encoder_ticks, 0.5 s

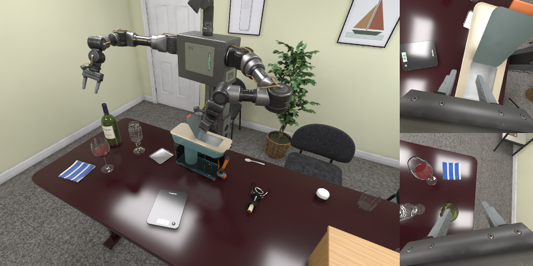R joints 99 68 -97 95 -70 -12 85, 578 -531 1191, 45 -8 -89, 43 -85 29, 70. L joints 75 55 -84 128 -70 -7 -104, 403 236 1081, 4 -34 -94, -100 -10 0, 46. Torso joints 930. Base. Camera 1141 759 1722, -66 -48 -57, -60 80 2
3179,2825,948,3132,1252,1907,3015,70,2896,2669,1091,3509,1248,1970,861,46,930,0,0,2048

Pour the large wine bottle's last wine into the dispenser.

3155,2857,952,3185,1288,1884,3054,70,2907,2691,1097,3502,1242,1974,854,46,930,0,0,2048
